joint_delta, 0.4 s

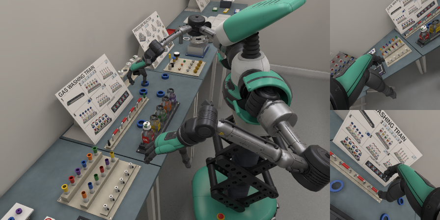R joints 108 57 -99 114 60 -75 73, 539 -200 179, 0 -1 -100, 98 -19 0, 42, tips 15 18 124, 24 75 125, 6 76 126, -9 40 66, -21 39 59. L joints 109 107 -75 116 105 -79 -8, 378 433 298, -1 0 -100, -94 34 1, 96, tips 15 12 123, 21 -106 124, 4 -106 125, -13 -107 122, -28 -104 102. Torso joints 237. Base. Camera 375 967 908, 2 -79 -62, -100 -1 -2

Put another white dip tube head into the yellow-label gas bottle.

R484627505421577637221499t500500500i500500500m500500500r500500500l500500500 L499500498501499503499500 T501 B500500500
